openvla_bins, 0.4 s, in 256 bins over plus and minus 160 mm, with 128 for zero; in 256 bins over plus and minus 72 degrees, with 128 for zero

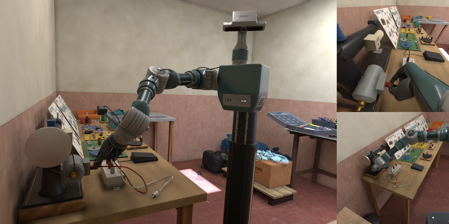R -246 178 707, -54 84 -12, -28 -5 96, 0, tips 12 38 123, 16 60 125, 7 45 63, -10 43 56, -22 42 51. Base. Camera 1203, 4 -99 -12

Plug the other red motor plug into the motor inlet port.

128 128 128 128 127 128 0 128 128 128 128 128 128 128 128 128 128 128 128 128 128 128 128 128 128
